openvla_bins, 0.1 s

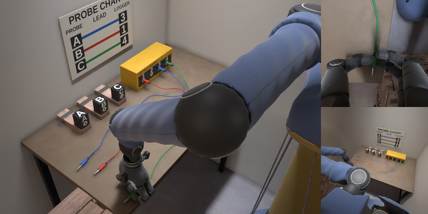R -92 312 1122, -1 76 65, 79 41 -46, 5, tips 0 -15 157, 15 12 159, -15 13 160. Base. Camera 979, 1 -75 -66

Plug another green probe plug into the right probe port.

128 120 123 128 130 129 0 128 128 128 128 128 128 128 128 128 128 128 128
